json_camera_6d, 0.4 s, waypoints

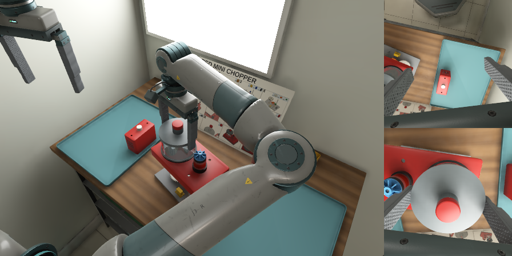R -43 18 776, 0 71 70, -66 -53 53, 118. L -332 -111 593, 0 71 71, -96 -20 19, 128. Camera 803, 0 -71 -71
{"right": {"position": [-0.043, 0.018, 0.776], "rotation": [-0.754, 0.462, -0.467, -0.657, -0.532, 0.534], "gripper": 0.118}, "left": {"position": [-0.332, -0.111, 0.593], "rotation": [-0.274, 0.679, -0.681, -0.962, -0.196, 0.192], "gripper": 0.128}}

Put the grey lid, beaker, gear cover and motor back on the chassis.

{"right": {"position": [-0.043, 0.026, 0.783], "rotation": [-0.754, 0.462, -0.467, -0.657, -0.524, 0.542], "gripper": 0.107}, "left": {"position": [-0.332, -0.111, 0.593], "rotation": [-0.274, 0.679, -0.681, -0.962, -0.195, 0.193], "gripper": 0.128}}
